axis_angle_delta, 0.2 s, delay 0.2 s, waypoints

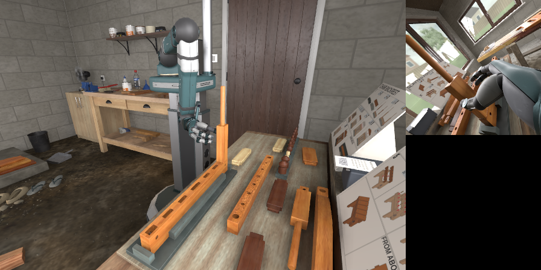R 353 425 946, 2 99 -13, 100 -2 1, 52, tips 15 13 125, 21 80 126, 4 80 125. Base. Camera 961 738 1199, -81 -48 -34, -50 86 -2

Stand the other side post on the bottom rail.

position: 0.0 -1.5 1.3; rotation: 0.24 -0.30 -0.92 1.2; gripper: 5.1; thumb: 0.0 0.0 0.0; index: 0.0 0.0 0.0; middle: 0.0 0.1 0.0
base: 0.0 0.0 0.0
